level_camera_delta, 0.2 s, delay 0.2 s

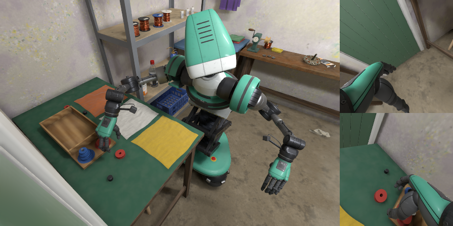R -269 632 478, 0 100 0, -42 0 -91, 62, tips 15 8 124, 23 85 126, 6 85 125, -10 40 66, -21 39 59. L 465 804 383, 0 100 0, 59 0 81, 96, tips 15 12 123, 21 -106 124, 4 -106 125, -13 -107 122, -28 -104 102. Base. Camera 1488, -1 68 73, 100 1 0

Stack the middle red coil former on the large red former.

R521536487500500500501t500500500i500500500m500500500r500500499l500500500 L500500500 B500500500
